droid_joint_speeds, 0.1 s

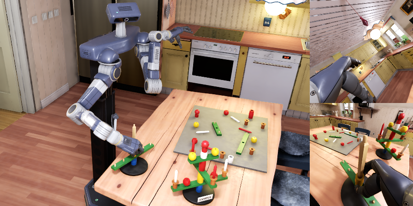R joints 96 58 -66 72 98 -91 -34, 373 -465 108, -13 49 -86, 97 26 1, 32, tips 15 23 124, 24 70 126, 6 70 125, -10 40 62, -22 39 56. L joints -49 66 9 131 -104 -81 -14, 338 299 479, 38 66 -64, -33 -55 -77, 96, tips 15 12 123, 21 -106 124, 4 -106 125, -13 -107 122, -28 -104 102. Torso joints 697. Base. Camera 984 -1628 1063, -35 81 -46, 91 42 4

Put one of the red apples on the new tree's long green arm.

[-0.07, 0.11, 0.09, -0.06, 0.06, -0.07, 0.05, 0.56, 0.001, -0.076, -0.001, 0.004, 0.082, 0.000, 0.000, 0.079, 0.000, 0.002, -0.001, 0.011, 0.000, 0.000, 0.000, 0.00, 0.00, 0.00, 0.00, 0.00, 0.00, 0.00, 0.00, 0.000, 0.000, 0.000, 0.000, 0.000, 0.000, 0.000, 0.000, 0.000, 0.000, 0.000, 0.000, 0.000, 0.000, 0.000, 0.000, 0.000, 0.000, 0.00]
